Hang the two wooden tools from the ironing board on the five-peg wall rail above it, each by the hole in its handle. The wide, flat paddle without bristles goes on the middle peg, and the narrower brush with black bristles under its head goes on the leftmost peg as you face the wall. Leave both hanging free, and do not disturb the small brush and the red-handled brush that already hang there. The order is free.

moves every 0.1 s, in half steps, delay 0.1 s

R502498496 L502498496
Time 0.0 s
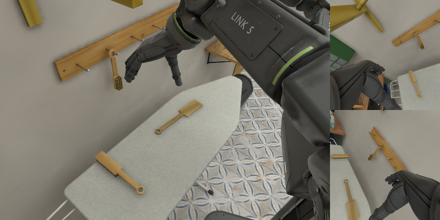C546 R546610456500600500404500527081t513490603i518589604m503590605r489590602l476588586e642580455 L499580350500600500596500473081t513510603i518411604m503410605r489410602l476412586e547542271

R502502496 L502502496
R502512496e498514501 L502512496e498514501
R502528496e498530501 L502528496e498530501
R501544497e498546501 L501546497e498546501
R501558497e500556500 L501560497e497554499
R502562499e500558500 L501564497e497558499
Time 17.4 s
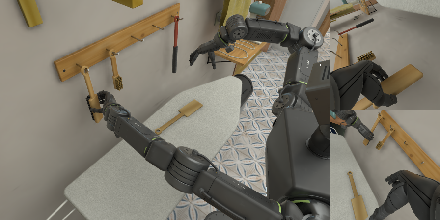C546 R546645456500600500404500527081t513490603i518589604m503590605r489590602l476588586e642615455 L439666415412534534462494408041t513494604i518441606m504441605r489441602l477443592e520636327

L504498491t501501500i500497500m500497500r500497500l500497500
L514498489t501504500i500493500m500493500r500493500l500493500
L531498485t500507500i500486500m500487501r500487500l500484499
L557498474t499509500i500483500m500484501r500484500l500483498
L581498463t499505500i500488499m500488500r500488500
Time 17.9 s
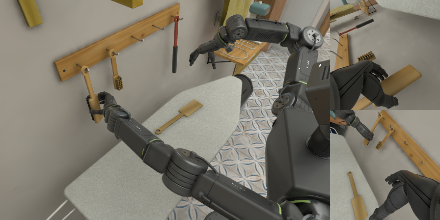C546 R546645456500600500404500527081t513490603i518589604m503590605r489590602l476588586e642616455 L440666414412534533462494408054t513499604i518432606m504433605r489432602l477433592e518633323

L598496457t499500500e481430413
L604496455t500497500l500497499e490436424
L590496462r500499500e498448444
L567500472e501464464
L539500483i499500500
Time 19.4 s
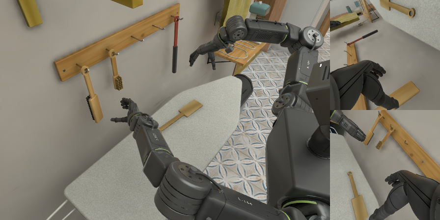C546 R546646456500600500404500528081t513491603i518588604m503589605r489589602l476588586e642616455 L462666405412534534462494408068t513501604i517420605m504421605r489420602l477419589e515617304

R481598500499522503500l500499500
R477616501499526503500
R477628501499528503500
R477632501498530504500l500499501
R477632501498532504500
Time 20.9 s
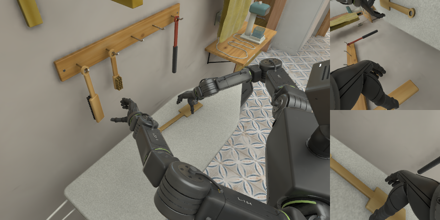C546 R533711458495600496431500572081t513491603i518588604m503589605r489589602l476586587e625657463 L462666405412534534462494408068t513501604i517420605m504421605r489420602l477419589e515617304

hold
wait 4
R502496496
hold
R502494496
R502496496
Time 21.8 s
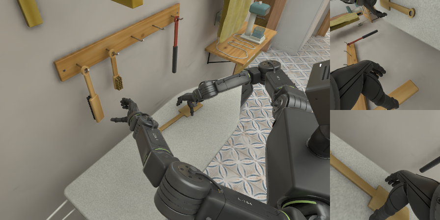C546 R533713458495600496431500572081t513491603i518588604m503589605r489589602l476586587e624658463 L462666405412534534462494408068t513501604i517420605m504421605r489420602l477419589e515617304

hold
hold
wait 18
R502510499t500507501i500494501m500497500r500497500l500497501
R502522499t500509501i500492501m500495500r500495500l500496502
R502530499t500508501i500492501m500495500r500495500l500495502
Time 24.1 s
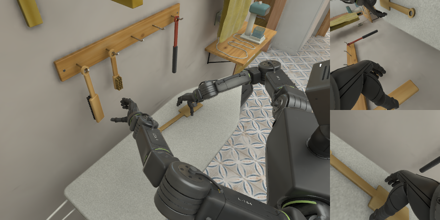C546 R533713458495600496431500572079t513494604i518584605m503587605r490587602l477583588e624658463 L462666405412534534462494408068t513501604i517420605m504421605r489420602l477419589e515617304

R502528499t500506500i500494500m500495500r500495500l500495502
R503520498t500506500i500495500m500495500r500495500l500494502
R503512498t500505500i500495500m500495500r500495500l500495501
Rt500501500i500499500m500495500r500495500l500496500
Rm500495500r500495500l499499499
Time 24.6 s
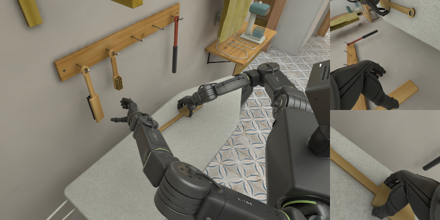C546 R533718458495600496431499572063t513502604i518577605m503580605r490579602l478571593e624660463 L462666405412534534462494408068t513501604i517420605m504421605r489420602l477419589e515617304

Rm500495500r500495500l499501499
R501502497500502500500m500495500r500495500l499502498
Rm500495500r500501500
Rm500495500r500501500
Rm500495500l500498499
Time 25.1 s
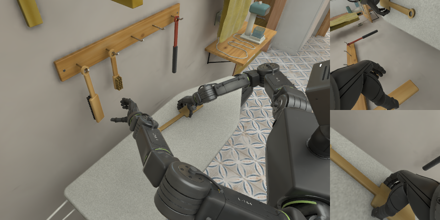C546 R533718458495600497431499572063t513501604i518577605m504576605r489576602l477570592e624661463 L462666405412534534462494408068t513501604i517420605m504421605r489420602l477419589e515617304

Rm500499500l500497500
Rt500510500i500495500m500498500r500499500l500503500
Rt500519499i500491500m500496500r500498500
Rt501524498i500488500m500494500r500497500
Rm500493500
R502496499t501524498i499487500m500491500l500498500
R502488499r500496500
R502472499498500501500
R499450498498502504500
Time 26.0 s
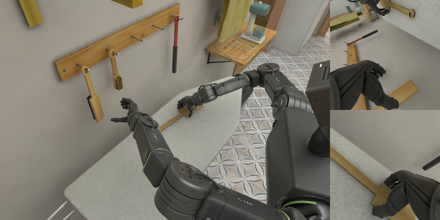C546 R533718458495600497431499573059t513504604i517575605m504575605r489576602l477570592e624661463 L462666405412534534462494408068t513501604i517420605m504421605r489420602l477419589e515617304

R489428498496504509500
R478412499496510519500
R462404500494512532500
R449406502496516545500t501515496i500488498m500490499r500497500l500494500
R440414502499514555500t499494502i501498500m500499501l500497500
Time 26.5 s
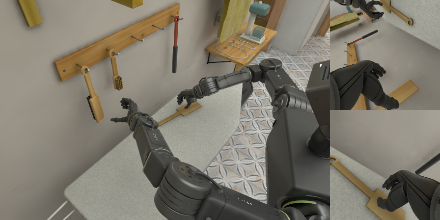C546 R530705458486599494434495575027t514526603i517563605m504567604r489572602l477570592e625655464 L462666405412534534462494408068t513501604i517420605m504421605r489420602l477419589e515617304

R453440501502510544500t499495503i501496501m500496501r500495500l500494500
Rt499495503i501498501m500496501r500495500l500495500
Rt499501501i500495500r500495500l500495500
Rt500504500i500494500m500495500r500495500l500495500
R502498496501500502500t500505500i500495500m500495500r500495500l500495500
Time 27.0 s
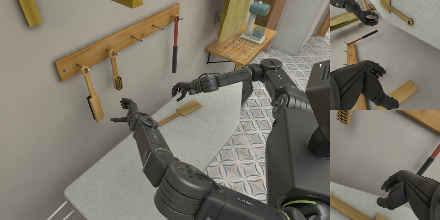C546 R521693459462592496443480579021t513524605i518556605m504560605r489566602l477562592e624656464 L462666405412534534462494408068t513501604i517420605m504421605r489420602l477419589e515617304

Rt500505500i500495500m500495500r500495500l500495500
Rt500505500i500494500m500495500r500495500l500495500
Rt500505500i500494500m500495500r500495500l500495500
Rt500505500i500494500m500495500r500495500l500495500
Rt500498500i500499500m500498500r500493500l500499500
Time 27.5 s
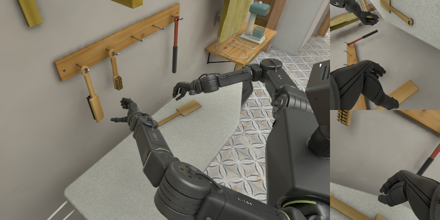C546 R521693459461592496443479579006t513531605i518547606m504552605r489558602l477554592e625656464 L462666405412534534462494408068t513501604i517420605m504421605r489420602l477419589e515617304

R503500498501500497500t500489500i500510500m500506500r500501500l500506500
R506502498t500484500i500517500m500512500r500508500l500511500
R509506499502500492500t500481500i500520500m500515500r500511500l499515500
R514512500501500487500t500481500i500519500m500516500r500513500l499517500
R520518502501498483500t500481499i500518499m500518499r500515501l500515499
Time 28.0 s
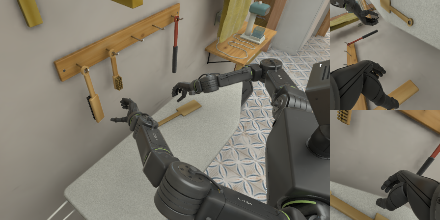C546 R521694459463593496442480579030t513519605i518560606m504561606r489561602l476563592e625656464 L462666405412534534462494408068t513501604i517420605m504421605r489420602l477419589e515617304

R523524502501498478500t500482499i500518499m500518499r500519500l501513497
R525526503502498477500t500483499i500516499m500517500r500517499l501511495
R526526500501498476500r500511499l501509496
R526524500501500476500r500507500l500506497
R523522499499500477500
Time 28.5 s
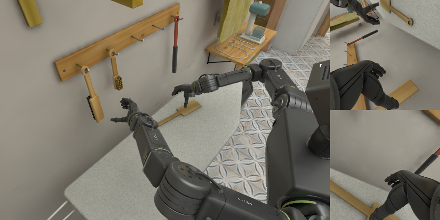C546 R526699460476597497439487578081t513491604i518588605m504587605r489586602l477583588e624656464 L462666405412534534462494408068t513501604i517420605m504421605r489420602l477419589e515617304

R518522498499502477500
R512522497499502479500
R508522495501502483500
R507524496501502487500e481522496
R502526496502502492500e485514498
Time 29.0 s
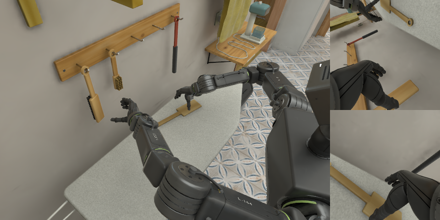C546 R529704460491600496439497579081t513490603i518588605m504588605r489589603l476587586e622660463 L462666405412534534462494408068t513501604i517420605m504421605r489420602l477419589e515617304

R503526498500502496500e490506499
R501526497e494506499
R503524498
R502520499
R502518499
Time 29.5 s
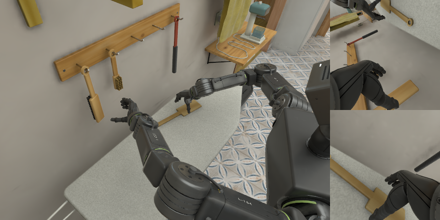C546 R530710460495600497439500580081t513490603i518588605m504588605r489589603l476587586e620661463 L462666405412534534462494408068t513501604i517420605m504421605r489420602l477419589e515617304

R501512497
R502510496
hold
hold
hold
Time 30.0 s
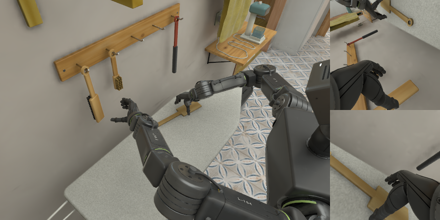C546 R530712460495600497439500580081t513490603i518588605m504588605r489589603l476587586e620662462 L462666405412534534462494408068t513501604i517420605m504421605r489420602l477419589e515617304

hold
R502510499t500508501i500495501m500496500r500496500l500496502
R502522499
R501530497t500507501i500495500m500496500r500496499
R501528497t500505500i500496500m500496500r500496499
R501520497t500504500i500496500m500495500r500496500
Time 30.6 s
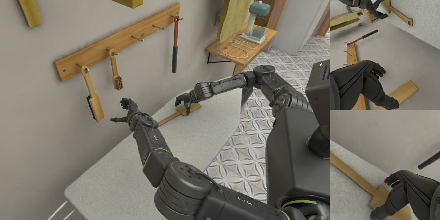C546 R530716460495600497439500580072t513498605i518582606m504584605r489584602l476583588e620664462 L462666405412534534462494408068t513501604i517420605m504421605r489420602l477419589e515617304

R502512499t500504500i500496500m500495500r500494500
R502506499t500504500i500496500m500495500r500494500l500503498
Rt500502500i500496500m500495500r500495500
Rt500499500i500496500r500495500l500503498
Ri500501500m500495500r500495500
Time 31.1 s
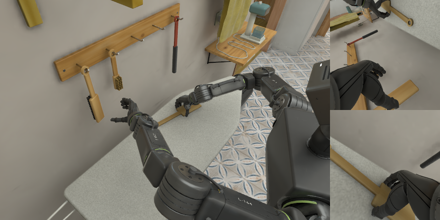C546 R530718460494600497439499580064t513502605i518576605m504580605r489577602l476585587e620665462 L462666405412534534462494408068t513501604i517420605m504421605r489420602l477419589e515617304

R502502496m500495500r500500501
Rm499495500r500501500
Rm499494501
hold
hold
Rm500495500
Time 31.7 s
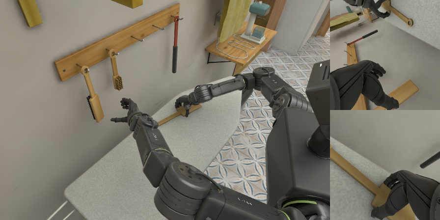C546 R530718460494600497439499580064t513500605i518578606m503577605r489576602l476586586e620665462 L462666405412534534462494408068t513501604i517420605m504421605r489420602l477419589e515617304

hold
Rm500495500
Rm500495501
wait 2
Rm500495500
R502500496
hold
Rm500495500
Rt500508500i500497500m500498500r500499500l501486506
Rt500516500i500492500m500496500r500498500
Rt501523499i500489500m500494500r500497500
Rm500493499r500496500
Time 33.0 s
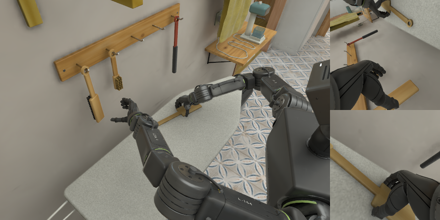C546 R530718460495600497439499580061t513503605i518576605m503576605r489576602l477576591e620665462 L462666405412534534462494408068t513501604i517420605m504421605r489420602l477419589e515617304

Rt500522498i499488500m500490499
Rt500521498
R503496498
R503490498
R503476498
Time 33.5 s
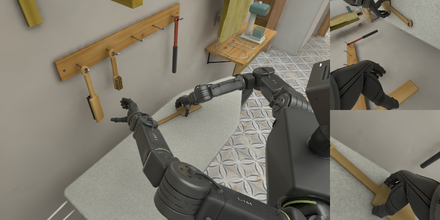C546 R530718460495600497439499580059t514504605i517576605m503575605r489575602l477572592e620665462 L462666405412534534462494408068t513501604i517420605m504421605r489420602l477419589e515617304

R501460497
R501454497
R501458497
R501470497
hold
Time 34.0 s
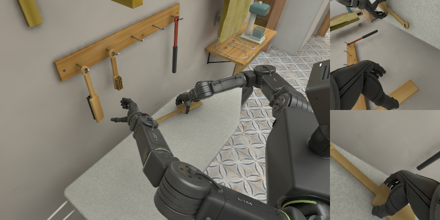C546 R530711460495600497439499580059t514504605i517575605m503575605r489575602l477572592e620662463 L462666405412534534462494408068t513501604i517420605m504421605r489420602l477419589e515617304

Rt498522498i500489500m501492499r501496500
hold
hold
R502490499
R497480499499502503500
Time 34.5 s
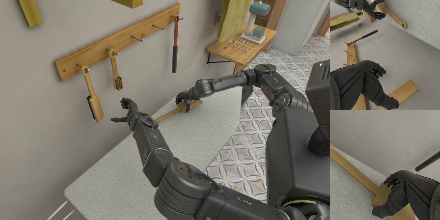C546 R530710460495600497439500580059t513503605i517575605m503575605r490575602l477572592e620662463 L462666405412534534462494408068t513501604i517420605m504421605r489420602l477419589e515617304

R489462505496504512500
R479448508492506521500
R466434514491510534500
R456426516492512548500
R447424517499510558500
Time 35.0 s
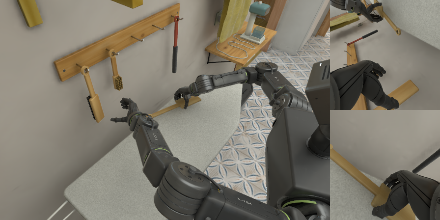C546 R525702461483598493443496582059t512503605i517575605m503575605r490575602l477572592e621658463 L462666405412534534462494408068t513501604i517420605m504421605r489420602l477419589e515617304

R445430514505508563500
R448436507511504566500
R451442500517502568500t501522498i500490500m500492500
R457448492517500568500
R462452484517502568500e500558486
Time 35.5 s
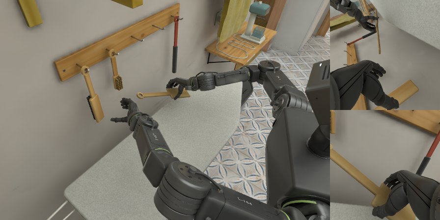C546 R514689464446584498453472584059t512503605i517575605m503575605r490575602l477572592e623658463 L462666405412534534462494408068t513501604i517420605m504421605r489420602l477419589e515617304

R469456477509506567500e495578477
R475456471502512567500e487596468
R481456467493520564500
R488456465484526560500
R491458463475534554500
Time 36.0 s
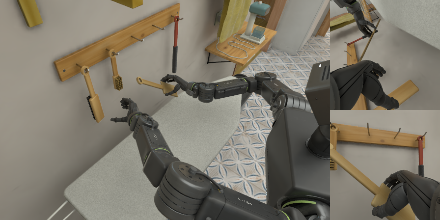C546 R506679461415552506475451583059t513503604i518575605m503575605r490575602l477572592e622673459 L462666405412534534462494408068t513501604i517420605m504421605r489420602l477419589e515617304

R494458464467538549500
R495458463464540544500e418616408
R498460463461542539500e407614386
R498462466460544535500e394608366
R498464471462544529500e385588355
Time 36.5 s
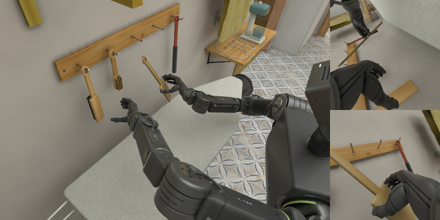C546 R505669454405523523516470594059t513503604i518575605m503575605r490575602l477572592e606700438 L462666405412535534462494408068t513501604i517420605m504421605r489420602l477419589e515617304

R493470478466538524500e391562365
R490476485471530518500e404540378
R490484492481520512500e428522408
R492490498488514507500e451512437
R496494500e473504465
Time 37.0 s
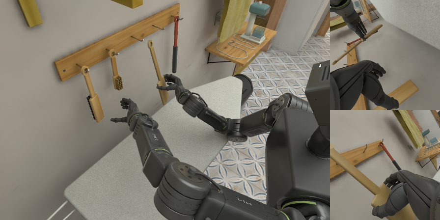C546 R503664452410517540539493592059t513503604i518575605m503575605r490575602l477572592e590709418 L462666405412535534462494408068t513501604i517420605m504421605r489420602l477419589e515617304

hold
Rr499497500
hold
hold
R493500504e491498494
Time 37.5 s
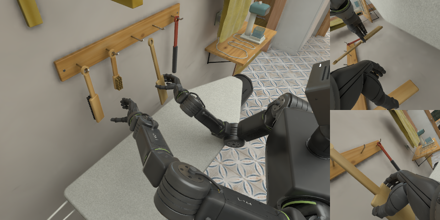C546 R503664452411516542542496591059t513503604i518575605m503575605r489575602l477572592e587709414 L462666405412534534462494408068t513501604i517420605m504421605r489420602l477419589e515617304

R486500511e484498486
R473504522498500501500e473496479
R468506527
R466508529
R471510525498502501500
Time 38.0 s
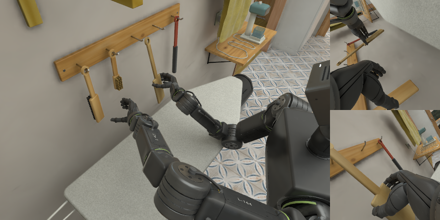C546 R498665456411516542542497591059t513503604i517575605m503575605r489575602l477572592e584709411 L462666405412534534462494408068t513501604i517420605m504421605r489420602l477419589e515617304

R475510520
R476512518
R472512515502506503500
R467512516505510508500
R461512517509516514500
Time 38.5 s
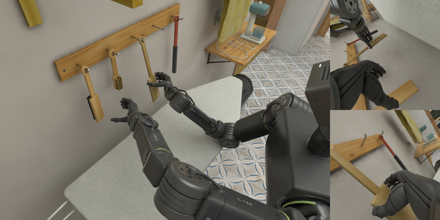C546 R492667460412515544544497590059t513503604i517575605m503575605r489575602l477572592e581707412 L462666405412534534462494408068t513501604i517420605m504421605r489420602l477419589e515617304

R457512518511520517500
R455510519512524519500
R454510517512524519500
R460508516511520517500
R468508513510516515500
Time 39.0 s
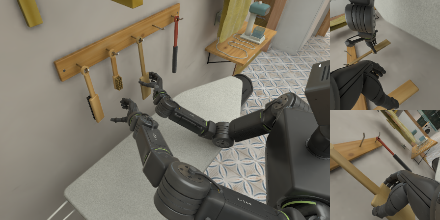C546 R483670465418502557557497582059t513503604i517575605m503575605r489575602l477572592e573704410 L462666405412534534462494408068t513501604i517420605m504421605r489420602l477419589e515617304

R478506509507512512500
R485504507505510508500
hold
hold
hold
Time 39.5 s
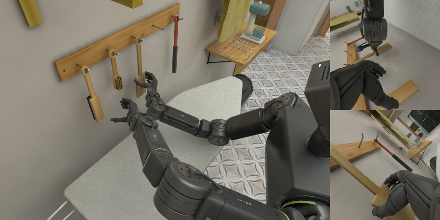C546 R479671467423494564564498577059t513503604i517575605m503575605r489575602l477572592e567699409 L462666405412534534462494408068t513501604i517420605m504421605r489420602l477419589e515617304

hold
Rt499517499i500492500m500494499r501497500
R502500499t500506500i500497500m500498500r500499500
Rt500499500i500501500m500501500r500501500
R503500498t500499500i500501500m500501500r500502500l500502500
R512500490t500499500i500502500m500502500r500502500l500501500
R527498478t500498500i500503500m500503500r500503500l500502500
R548498460t500494500i500506500m500506500r500507500l500506498
R567496446t500493500i500506500m500507500r500508500l500510496
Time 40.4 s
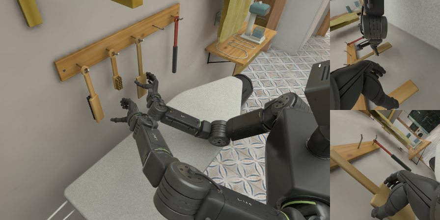C546 R482671465423494563564498577068t513499604i518580605m503579605r489579602l477576591e569702408 L462666405412535534462494408068t513501604i517420605m504421605r489420602l477419589e515617304

R582496434t499496500e561546476
R584496431e561546462
R573496440r501500500e550538452
R555498456e535528454
R533498474
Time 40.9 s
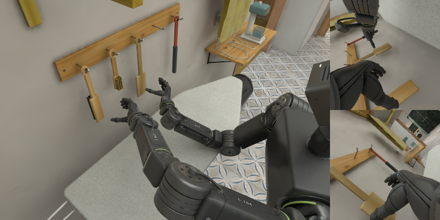C546 R496671454423494563563498577077t512494604i518584605m503584605r489585602l477584588e579709403 L462666405412534534462494408068t513501604i517420605m504421605r489420602l477419589e515617304

hold
Rm501500500
R502498499500500500500
R502498499
hold
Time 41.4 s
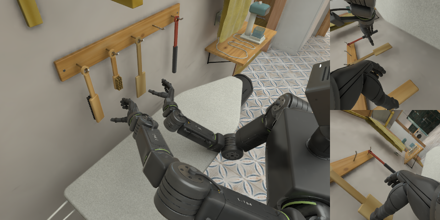C546 R498671452423494563564498577077t512495604i518584605m504584605r490585602l477584588e582711399 L462666404412534534462494408068t513501604i517420605m504421605r489420602l477419589e515617304

hold
hold
hold
hold
hold
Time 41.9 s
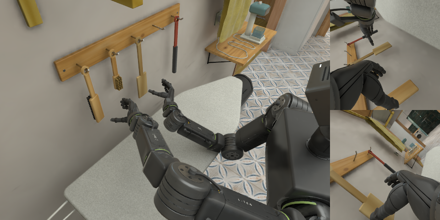C546 R498671452423494563564498577077t512495604i518584605m504584605r490585602l477584588e582711399 L462666404412534534462494408068t513501604i517420605m504421605r489420602l477419589e515617304

hold
hold
hold
hold
hold
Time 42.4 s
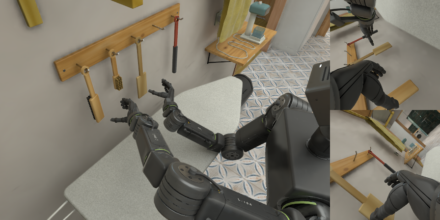C546 R498671452423494563564498577077t512495604i518584605m504584605r490585602l477584588e582711399 L462666404412534534462494408068t513501604i517420605m504421605r489420602l477419589e515617304

hold
hold
hold
hold
hold
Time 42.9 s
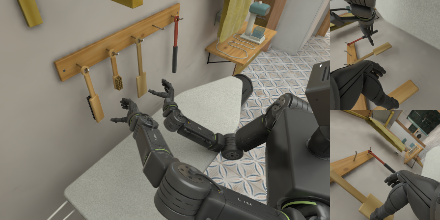C546 R498671452423494563564498577077t512495604i518584605m504584605r490585602l477584588e582711399 L462666404412534534462494408068t513501604i517420605m504421605r489420602l477419589e515617304

hold
hold
hold
hold
R502492499500500500500e498492501 L502492499e499496503
